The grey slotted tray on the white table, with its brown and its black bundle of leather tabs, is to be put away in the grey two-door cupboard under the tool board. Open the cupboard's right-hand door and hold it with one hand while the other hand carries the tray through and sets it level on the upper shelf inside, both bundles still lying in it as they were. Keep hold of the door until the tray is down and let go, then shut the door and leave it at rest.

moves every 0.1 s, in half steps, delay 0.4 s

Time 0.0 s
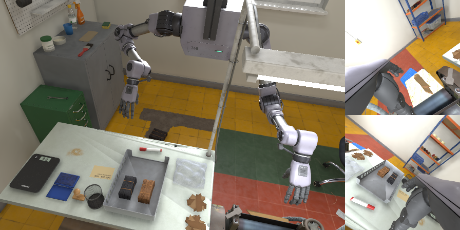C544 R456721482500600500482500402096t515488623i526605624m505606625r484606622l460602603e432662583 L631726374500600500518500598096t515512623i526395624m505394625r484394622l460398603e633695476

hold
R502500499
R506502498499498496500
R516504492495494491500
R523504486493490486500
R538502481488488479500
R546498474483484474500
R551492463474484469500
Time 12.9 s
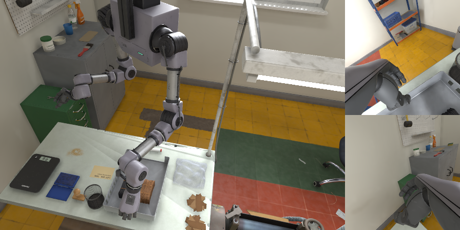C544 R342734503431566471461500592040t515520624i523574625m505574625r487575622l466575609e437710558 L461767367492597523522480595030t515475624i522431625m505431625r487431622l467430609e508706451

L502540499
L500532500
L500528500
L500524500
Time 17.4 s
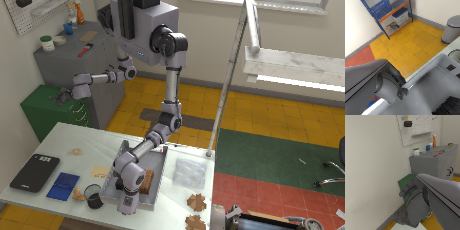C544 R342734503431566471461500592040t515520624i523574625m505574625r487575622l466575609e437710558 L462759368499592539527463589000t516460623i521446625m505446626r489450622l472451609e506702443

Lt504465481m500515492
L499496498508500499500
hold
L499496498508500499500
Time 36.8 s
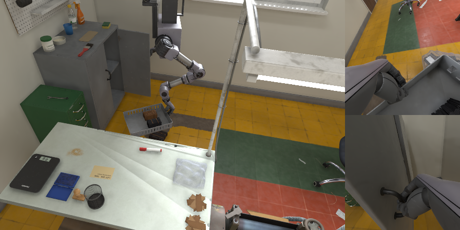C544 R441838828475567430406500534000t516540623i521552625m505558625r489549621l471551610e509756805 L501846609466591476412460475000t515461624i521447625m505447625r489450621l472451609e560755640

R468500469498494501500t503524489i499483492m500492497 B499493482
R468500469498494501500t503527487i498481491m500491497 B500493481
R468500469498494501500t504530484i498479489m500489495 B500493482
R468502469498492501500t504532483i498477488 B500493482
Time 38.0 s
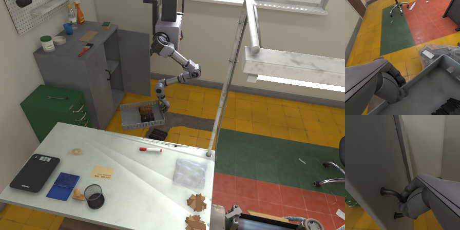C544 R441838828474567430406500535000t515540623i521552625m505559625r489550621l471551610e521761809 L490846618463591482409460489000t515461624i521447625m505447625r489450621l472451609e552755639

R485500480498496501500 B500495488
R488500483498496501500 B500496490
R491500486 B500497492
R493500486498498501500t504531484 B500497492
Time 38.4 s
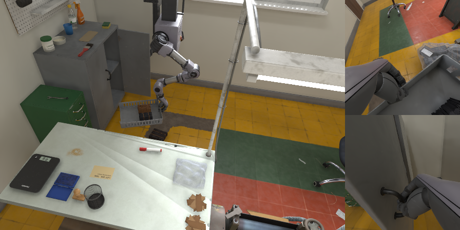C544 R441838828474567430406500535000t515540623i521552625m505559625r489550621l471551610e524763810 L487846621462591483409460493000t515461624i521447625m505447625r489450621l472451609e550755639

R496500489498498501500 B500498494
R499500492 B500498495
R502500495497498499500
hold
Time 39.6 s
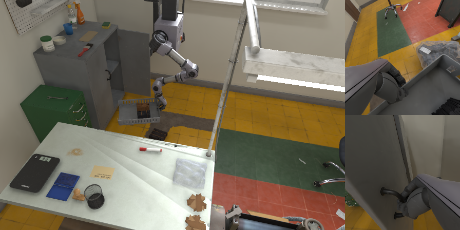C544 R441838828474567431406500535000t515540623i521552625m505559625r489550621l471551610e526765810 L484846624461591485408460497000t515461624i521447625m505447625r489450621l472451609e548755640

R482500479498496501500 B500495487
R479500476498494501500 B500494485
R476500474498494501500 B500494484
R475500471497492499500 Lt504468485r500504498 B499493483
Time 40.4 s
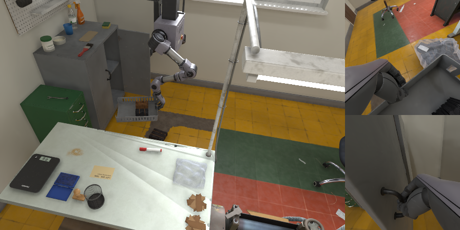C544 R441838829474567431406499535000t515540623i521552625m505559625r489550622l471551610e530769810 L479846629460591488408460503000t515461624i521447625m505447625r489450621l472451609e545755640

R467500465498492501500 B499491478
R464502464498490501500 B499491477
R463502460496490501500 B499491476
R463500460497490499500 B500491475
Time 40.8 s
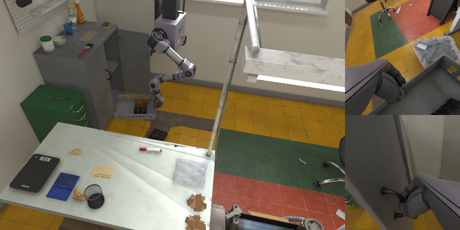C544 R441838828474567431406500535000t515540623i521552625m505559625r489550621l471551610e531772809 L476846633459591490409460509000t515461624i521447625m505447625r489450621l472451609e542755641

R462500458497490499500 B500490475
R463502460498490501500t503529485i498476487m500487494r500499499 B499490475
R463502460498490501500 B499490475
R462500458497490499500 B499490474
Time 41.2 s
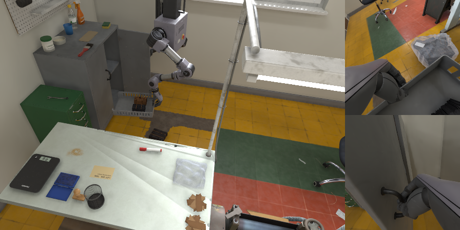C544 R441838829473567431406499535001t515540623i521553625m505559625r489550622l471551610e533776808 L473846639459591493409460515000t515461624i521447625m505447625r489450621l472451609e540755642

R464500457497490499500 B500491475
R464500457498490501500 L506496498500500506500 B500490475
R465500459498490501500 B499490475
R465500461498490501500 L506498500 B499490475
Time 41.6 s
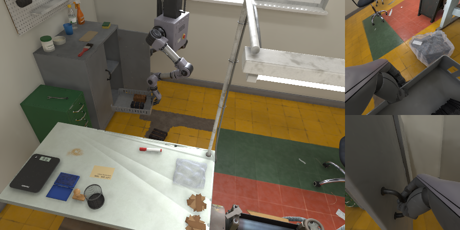C544 R441838829473567431407499536000t515541623i521552625m505559625r489551621l471551610e534779807 L470846645458591496411460521000t515461624i521447625m505447625r489450621l472451609e536755643

R467500461497490499500 B499491475
R470500462497490499500 B500491477
R473502465498492501500 Lr500503499 B500492478
R474500467498492501500 B500492478
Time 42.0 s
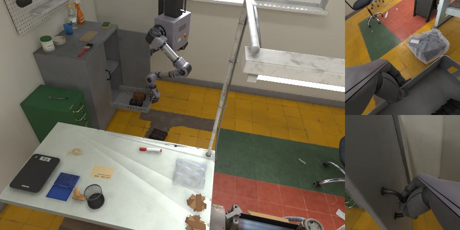C544 R441838829473567431407500536000t515541623i521553625m505560625r489551621l471551610e534782806 L467846650458591498412460527000t515461624i521447625m505447625r489450621l472451609e533755644

R476500466497492499500t504527486i498475487 B499492479
R476500468497492499500 B499492480
R481502470498492501500 B499493482
R485502474498492501500t505533481i498478489m500488495r500499500 B500493483
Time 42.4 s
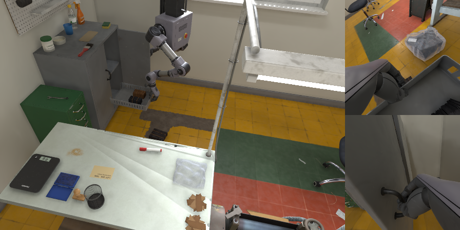C544 R441838829473567431407499536000t515541623i521553625m505560625r489551621l471551610e534783805 L464846657458591502415460534000t515461624i521447625m505447625r489450621l472451609e530755646

R486500473499494498500 B500493483
R488500477499494498500 B500494485
R491502480497494499500 B500495487
R493502481t505531482i498476488m500486494r500497500 B500496488
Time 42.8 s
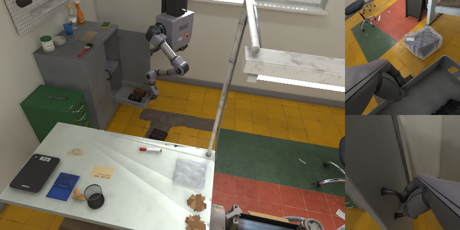C544 R441838829472567431407499536001t515541623i521553625m505560625r489551621l471551610e534784804 L462846662458591504417460539000t515461624i521447625m505447625r489450621l472451609e528755647

R496502482498496501500 B500496489
R499502485498496501500 B500496491
R502502489497496499500 B500497493
R507502491 B499498495
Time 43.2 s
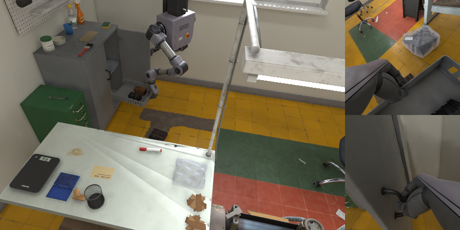C544 R442838829473567431407500536001t515542622i521554626m505561626r489553622l471551610e533784804 L462846666459591506419460543000t515461624i521447625m505447625r489449621l472451609e526755649

R510502492 B499499496
hold
R495502487497494499500 B500500499
R490502482497492499500 B501499498
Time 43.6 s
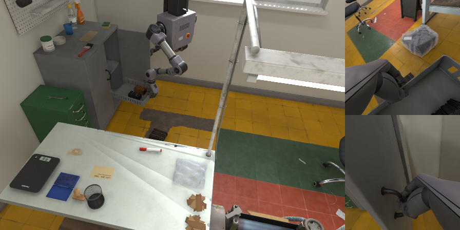C544 R442838830472567431407499537001t515542623i521554626m505561626r489552622l471551610e533784804 L461846669459591507420460545000t515461624i521447625m505447625r489450621l472451609e525755649

R488500483t505533481i498479490m500489496r500500501 B501498495
R484500484496496501500 B501497493
R481500481496496501500 B501496490
R475500477498494501500 B502495488
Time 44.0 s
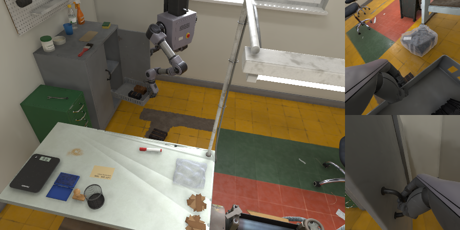C544 R441838829474567431407500536000t515541623i521553625m505560625r489551622l471551610e532784803 L461846669459591507420460546000t515461624i521447625m505447625r489450621l472451609e525755649

R472500474498494501500 B502495486
R468500469498492501500 B502494483
R465500466498492501500 B502493481
R462500462498492501500 B502492479
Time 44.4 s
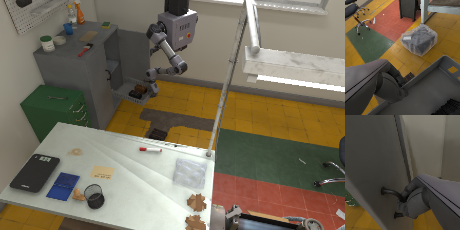C544 R441838828474567430406500534000t515541623i521553625m505560625r489550622l471551610e531783803 L462847671459591508421460547000t515461624i521447625m505447625r489450621l472451609e524755650

R460500463496492501500 B503492479
R458500459496490499500t504531483i498482491m500491496r500502501 B503492478
R456500458497490499500t504534480i498480490m500490496 B503492477
R455500456498492501500 B502491476
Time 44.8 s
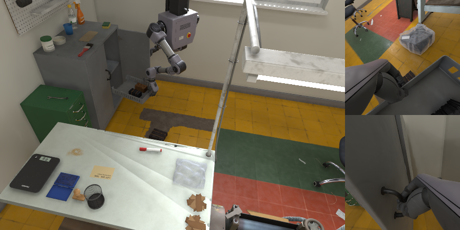C544 R441838828475568431406500534000t516541623i521553625m505559625r489550622l471551610e531783803 L460847676460591510424460551000t515461624i521447625m505447625r489450621l472451609e521755652

R453500457498492501500 B502491475
R455500456498490501500 B503491476
R457500460498490501500t504532481i498481491m500491496 B503491477
R459500461498490501500t503526487i499485494m500493497 B503492478
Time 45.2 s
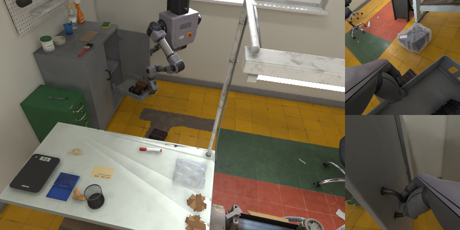C544 R441838828475567430406500534000t515540623i521552625m505559625r489550621l471551610e530782804 L459847684460591513427460556000t515461624i521447625m505447625r489450621l472451609e518755655

R460500463498492501500t503530484i499484493m500492497 B502492479
R462500462496492501500t503529484 B502493480
R465500468498494501500t502526486i499485493m500493497 B502493481
R469500471498494501500t502526487 B502494483
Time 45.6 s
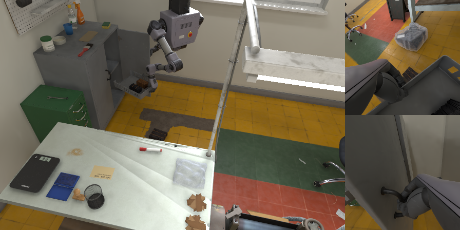C544 R441838828475567430406500534000t515540623i521552625m505559625r489550621l471551610e530780804 L458847691461591516431460561000t515461624i521447625m505447625r489450621l472451609e515755659

R473500476498494501500 B502494485
R478500478498494501500 B501496488
R483500482t502525488i499486494 Lt505468484m500521485r500504498 B501497491
R487500486498498501500m500493498 B501497493
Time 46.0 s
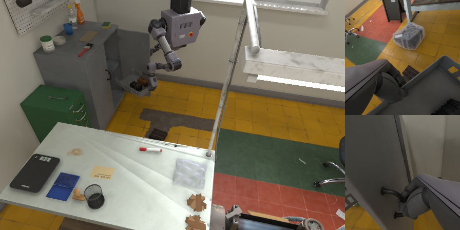C544 R441838828475567430406500534001t515540623i521553625m505559625r489550621l471551610e530777806 L457847697462591518435460565000t515461624i521447625m505447625r489450621l472451609e512755662

R490500491 B501498495
R497500497t502527486i499485493m500493497 L500496500
Rt502525488i499486494m500493497
hold
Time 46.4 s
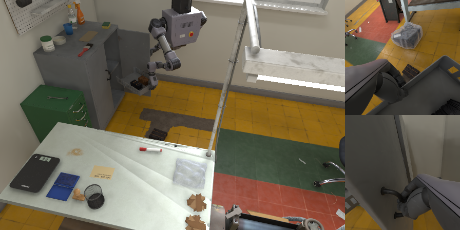C544 R441838828475567430406500534001t515540623i521553625m505560625r489550621l471551610e530776807 L457847701463591519438460567000t515461624i521447625m505447625r489450621l472451609e511755664

Rr500502501
hold
hold
R500500500500500500500 L494496506
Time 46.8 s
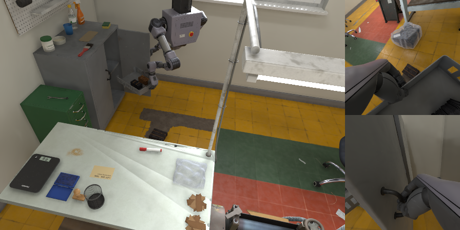C544 R441838829474567431406500535001t515540623i521553625m505560625r489550621l471551610e530775807 L457847702463591520438460568000t516461624i521447625m505447625r489450621l472451609e511755664

L484496516
L474496530
Rt502527486i499485493m500492497 L467496539
Rt502526487i499486494m500493497 L458496550
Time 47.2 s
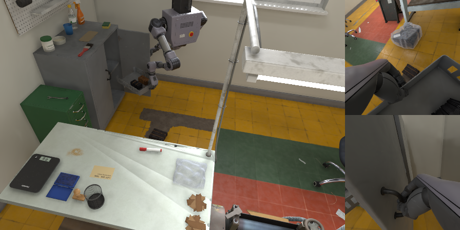C544 R441838828474567430406500535001t515540623i521553625m505560625r489550621l471551610e530775807 L457846702463591520438460568000t516461624i521447625m505447625r489450621l472451609e511755664

Ri499485493m500492497 L452496557
Rt502527486i499485494 L448494564505500507500
Rt503530484i499483493m500491497 L445494568505498507500
Rt503533481i498481491m500490496 L445496568505496507500
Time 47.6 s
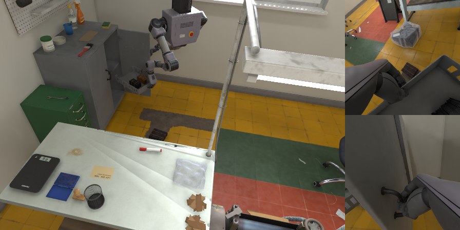C544 R441838828474568431406500535001t515541623i521553625m505560625r489551621l471551610e530776807 L452846708463591520438460568000t516461624i521447625m505447625r489450621l472451609e507760667

Rt504534479i498480490 L443496566505496507500
Rm500489495 L443494566506496506500
L444494566506494506500
Rt503531482i499482492m500490496 L444494566505494507500
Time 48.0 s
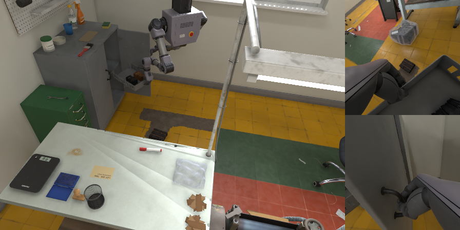C544 R441838828474568431406500535001t515541623i521553625m505560625r489551621l471551610e531776807 L442846721462591519438460567000t516461624i521447625m505447625r489450621l472451609e498772675

Rt503532481i498481491 L444496566505492507500
Rt504534480 L443496566505490507500
L443496566506490504500
L441494567506490504500
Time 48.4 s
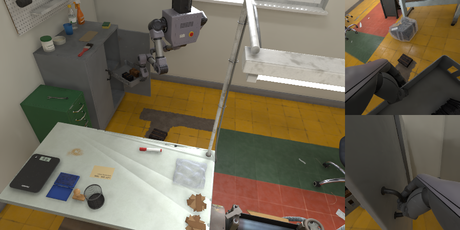C544 R441838828474568431406500535000t515541622i521553625m505560625r489551621l471551610e531776807 L430846735461590519436459565000t516461624i521447625m505447625r489450621l472451609e485781685

L442496565504488505500r500503499
L443496562505486507500
L442496565505484507500
L440496565505484507500
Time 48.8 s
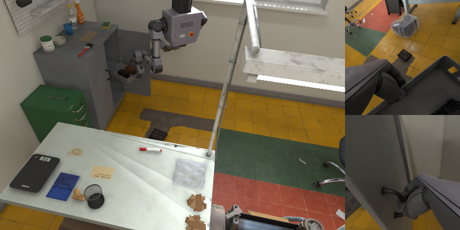C544 R441838828474568431406500535000t515541622i521553625m505560625r489551621l471551610e531776806 L418846749460590516432459561000t516461624i521447625m505447625r489450621l472451609e473787699

L437494564504482505500
L439494561504482505500
L436496560505480507500
L436496558505480507500
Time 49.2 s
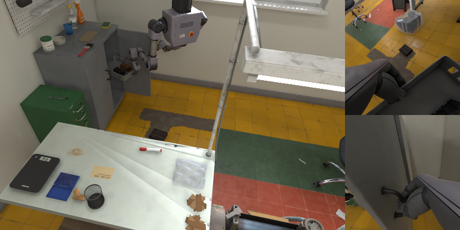C544 R441838828474568431406500535000t515541622i521553625m505560625r489551621l471551610e531776806 L408846760458590513427458555000t516461624i521447625m505447625r489450621l472451609e461789713

L435494556504480505500
L432494553504480505500
L432496549503482508500
L441498537503488508500
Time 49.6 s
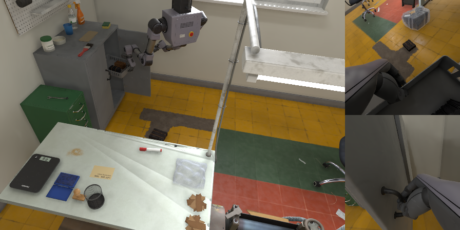C544 R441838828474568431406500535000t515541622i521553625m505560625r489551621l471551610e531776806 L393846775457590506420459543000t516461624i521447625m505447625r489450621l472451609e448787728

L450500526503494508500
L465506514
Rt503531482i498482492r500502502 L477510508
Rt503533481i498481491 L491506503
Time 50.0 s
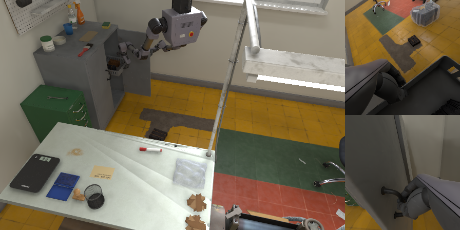C544 R441838828474568431406500535000t515541622i521553625m505560625r489551621l471551610e531776806 L380846786457590500414459531000t516461624i521447625m505447625r489450621l472451609e436780744

Rt503534479i498480490m500489495 L494500502
hold
L498498501500500506500
hold
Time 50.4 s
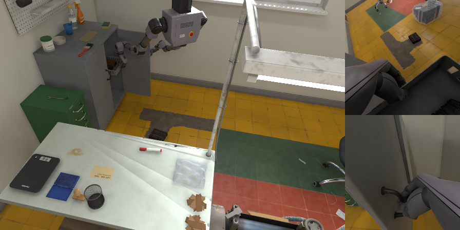C544 R441838828474568431406500535000t515541622i521553625m505560625r489551621l471551610e531776806 L372848790457590499413459528000t516461624i521447625m505447625r489450621l472451609e430774752

hold
L498496501
hold
Lt503468485m500520487
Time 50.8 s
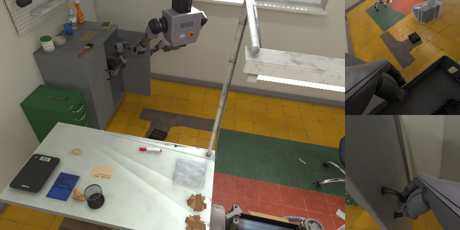C544 R441838828474568431406500535000t515541622i521553625m505560625r489551622l471551610e531776807 L371848790457590499413459528000t516461624i521447625m505447625r489450621l472451609e430773753

R504500499 L498498501499500509500 B501502500
R509500497 B503503501
R514500497 B505505501
R518500498 L496496501502500506500 B506506501
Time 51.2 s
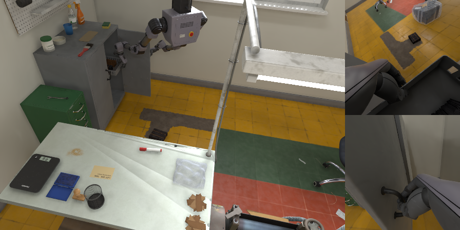C544 R441838829474568431406500535000t515541622i521553625m505560625r489551622l471551610e531776806 L371848790457590499413459528000t516461624i521447625m505447625r489450621l472451609e430773753

R522500497 B507508501
R526500495 B508509502
R530500496496502501500 B509511503
R532500495 B510512503
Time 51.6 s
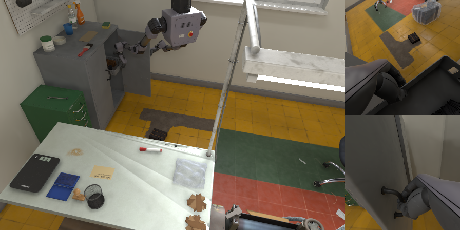C544 R441838828474568431406500535000t515541622i521553625m505560625r489551622l471551610e530777805 L370848790456590498414458528000t515461624i521447625m505447625r489449621l472451609e429773753

R532500495 B510512502
R534500495 B511512502
R535500496 B511512502
R535500496t503531483i499482492m500490496 B511512503
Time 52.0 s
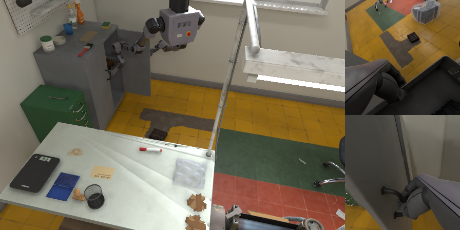C544 R441838828474568431406500535000t515541622i521553625m505560625r489551622l471551610e530780803 L365848790456590498413459528000t515461624i521447625m505447625r489449621l472451609e424773754

R532500495496502501500t503534480i498480491m500489495r500503502 B510511502
R530500494t502529484i499484493m500491496 B510511502
R528500495t502528485 B509510502
R525500498t503531482i498481491m500489495 B508509502
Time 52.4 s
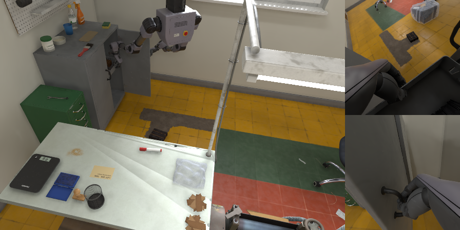C544 R441838828474568431406500535000t515541622i521553625m505560625r489551622l471551610e528784800 L358848790456590498413459527000t515461624i521447625m505447625r489449621l472451609e417773754

R520500497t503535479i498480490 B507508502
R516500499498500501500m500489495 B506506501
R510500499t502529484i499484493m500491496 B504504501
R506500500t502528485 B502503501
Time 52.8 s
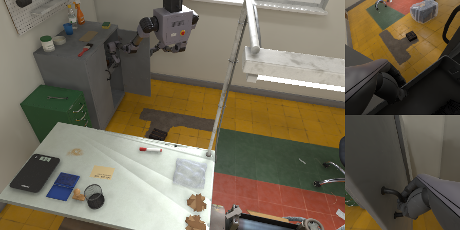C544 R441838828474568431406500535001t515541622i521553626m505560625r489551622l471551610e527786798 L351848791456590498413459527000t515461624i521447625m505447625r489449621l472451609e411773755

Rt503533481i498482492m500489496
Rt502528485i499484493m500491496
Rt501527486i499485494m500491497
Lt505468484r500504498
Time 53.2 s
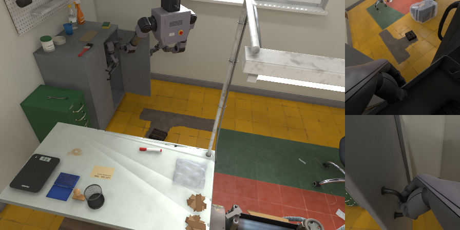C544 R441838828474568432406499535000t515541622i521553625m505560625r489551622l471551610e527787797 L347848791456590497413459526000t515461624i521447625m505447625r489449621l472451609e407773755

Rt501525487i499486494m500492497
Rt502528485i499483493m500491496
Rt502527486i499484493
Rt501525487i499486494
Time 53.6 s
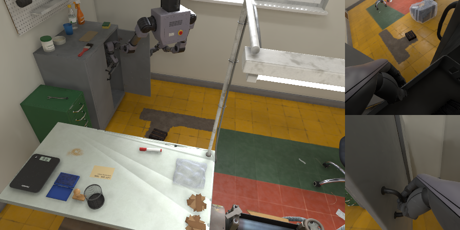C544 R441838828474568431406499535001t515541622i521553626m505560625r489551622l471551610e527787797 L347848790456590497413459526000t515461624i521447625m505447625r489449621l472451609e407773755

Rm500492497
hold
hold
R498500501500500500500 L498498501
